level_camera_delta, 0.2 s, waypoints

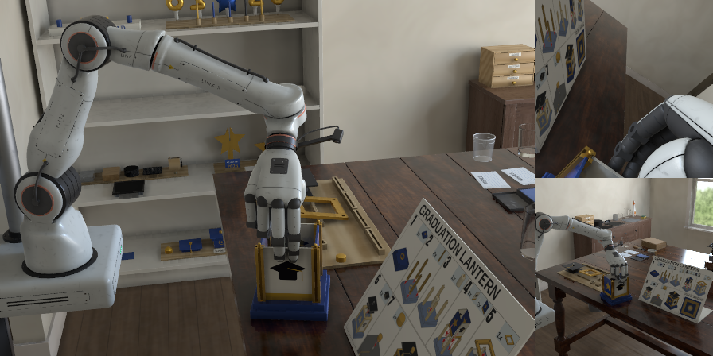R 14 629 1211, -4 100 -8, -12 -9 -99, 13, tips 21 49 176, 34 84 178, 9 84 178, -14 57 93, -31 56 84. Base. Camera 778, -1 37 93, 100 4 0

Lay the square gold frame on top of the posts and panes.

R501472500499499499508t500495500i500504500m500504500r500500500l500500500
